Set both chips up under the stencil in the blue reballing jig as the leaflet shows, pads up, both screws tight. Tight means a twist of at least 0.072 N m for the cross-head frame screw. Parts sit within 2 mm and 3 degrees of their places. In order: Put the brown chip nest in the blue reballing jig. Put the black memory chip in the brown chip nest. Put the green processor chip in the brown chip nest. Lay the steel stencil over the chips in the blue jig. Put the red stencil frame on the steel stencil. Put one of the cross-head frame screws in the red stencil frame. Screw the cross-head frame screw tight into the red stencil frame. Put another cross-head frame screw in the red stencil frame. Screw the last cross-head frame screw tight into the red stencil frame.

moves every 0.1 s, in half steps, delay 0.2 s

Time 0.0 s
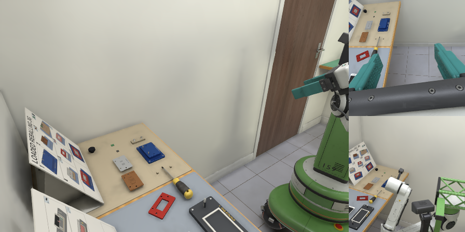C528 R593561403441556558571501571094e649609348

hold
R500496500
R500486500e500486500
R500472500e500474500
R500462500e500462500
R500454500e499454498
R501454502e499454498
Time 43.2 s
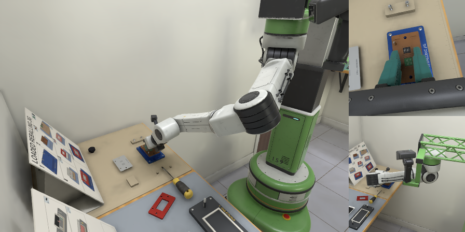C528 R468647455463572558584500554025e552565377

R464472474500498500540
R448476460500498500540
R432480448498498499540
R425488444498498499540
R425496446498498499537
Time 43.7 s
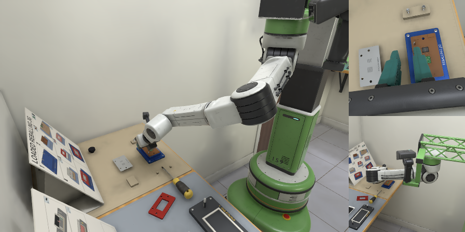C528 R456641446462573557583500556033e549560379

R435504449
R451512464
R469520475
R484520486498498501500
R494516493
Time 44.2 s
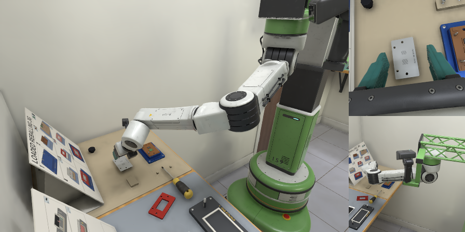C528 R441643435462574556583500556070e542569385

R498510499
hold
hold
hold
R497504505
R495512512
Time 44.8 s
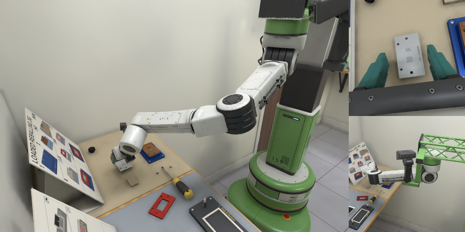C528 R440645434461574555582500557070e542571385

R491520519
R488524518
R492524515
R496522507
R499516502
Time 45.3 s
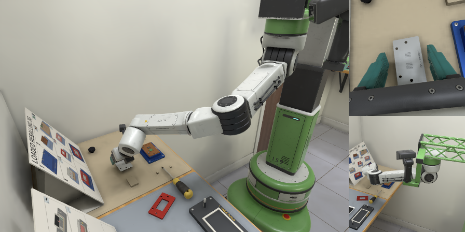C528 R438651438461574555582500557070e539574389

R499512502
R500506500
hold
hold
R500498500499498498479
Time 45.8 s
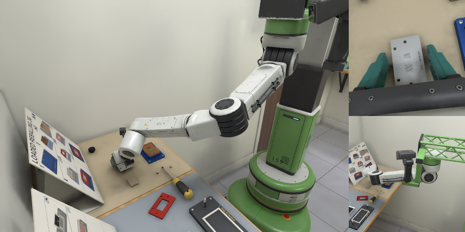C528 R438653438461574555582500557070e538576390

hold
R500500500500500500500
R500500500
hold
hold
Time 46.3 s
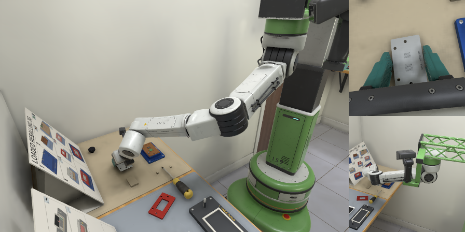C528 R438653438461574555582500558055e538576390

hold
R500498500500500500493
R500498500500500500504
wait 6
R502494501
R502486501
R500474500
R502466501
R512462507
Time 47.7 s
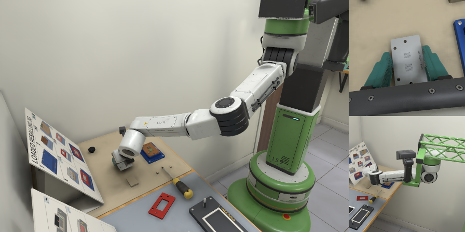C528 R438651438461574555582500558055e538574389

R525462516
R542468526500502500500
R560476538
R575482546502502499500
R579488549500504500500
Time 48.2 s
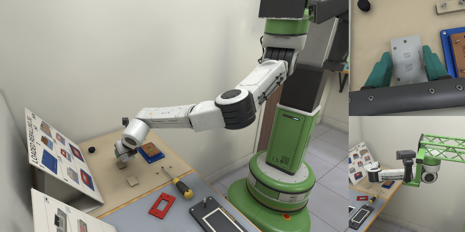C528 R445642442462574555582500557055e543563383

R576498546
R567504542502502499500
R550512532502502499500
R533518522
R518520512
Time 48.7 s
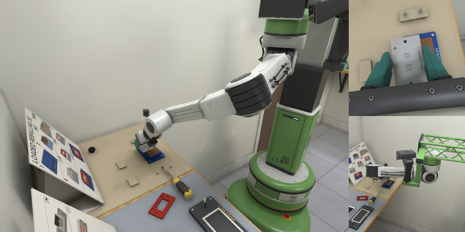C528 R464641454463574556583500556055e548555379

R507516502
hold
R500502500
hold
hold
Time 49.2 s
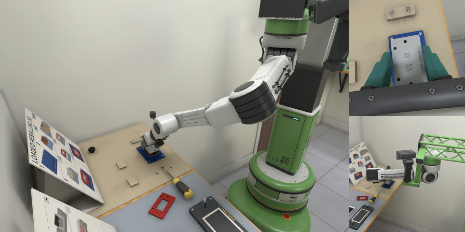C528 R467645456463574556583500555055e549559378

R499500502
R497502505
R497504505
R497504505
R499506502
R501508502
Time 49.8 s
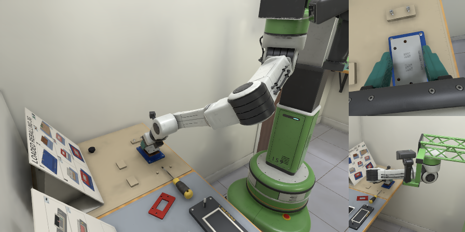C528 R466646457463574556583500555055e548560379

R500508500
R500508500
R500508500
R500510500
hold
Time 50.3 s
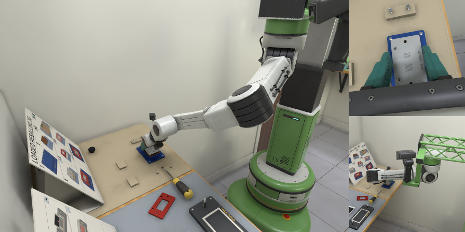C528 R466648457463574556583500555055e548563379

R500502500
hold
hold
R500502500500500500512
hold
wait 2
